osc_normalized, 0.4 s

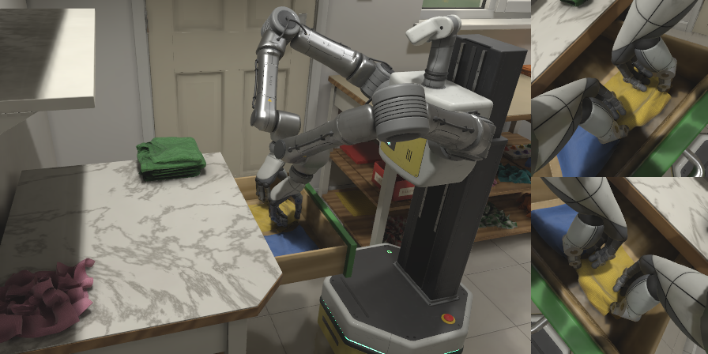R 506 -29 707, -34 0 -94, 90 30 -32, 21, tips 16 32 134, 25 69 135, 6 69 135, -11 70 132. L 506 66 708, -34 0 -94, -90 29 32, 20, tips 16 -32 134, 25 -68 136, 6 -69 135, -12 -70 131. Base. Camera 963 1097 1457, -30 -82 -49, -95 31 5

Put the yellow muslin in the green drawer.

[0.000, -0.001, -0.012, 0.000, 0.000, 0.000, 0.60, 0.000, 0.000, 0.000, 0.000, 0.000, 0.000, 0.000, 0.000, 0.000, 0.000, 0.000, 0.000, 0.001, -0.002, -0.019, 0.000, 0.000, 0.000, 0.63, 0.000, 0.000, 0.000, 0.000, 0.000, 0.000, 0.000, 0.000, 0.000, 0.000, 0.000, 0.000, 0.000, 0.000, 0.000]
